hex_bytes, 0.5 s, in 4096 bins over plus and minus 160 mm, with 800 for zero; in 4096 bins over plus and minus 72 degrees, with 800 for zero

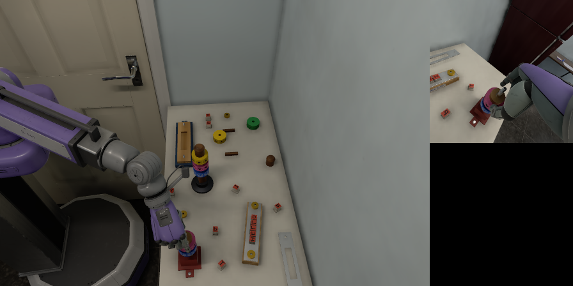R -94 821 352, 20 98 6, 27 0 -96, 28, tips 15 15 122, 15 81 123, 6 35 83, -8 31 76, -18 31 69. Base. Camera 982, -1 77 64, 100 2 0

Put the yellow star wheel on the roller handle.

A554BD5AC84689277D90B8007CF8008008287F380280A8117F780A81F800800800800800800
